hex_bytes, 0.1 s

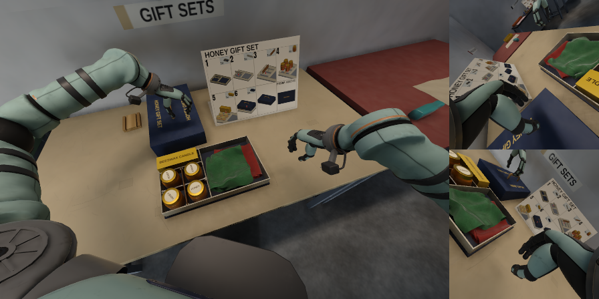R 200 379 248, -1 100 1, -43 -1 90, 22, tips 13 22 104, 18 57 105, 3 56 105. L -176 362 425, 1 100 -1, -95 0 -32, 40, tips 13 -13 105, 18 -66 105, 3 -66 105. Base. Camera 511, -3 82 58, 100 4 0

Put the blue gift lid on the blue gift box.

76D79E7E97FA8078EDBAE8008008008008008008008008006DB84D80281A8067E8806800800800800800800800800800800800800
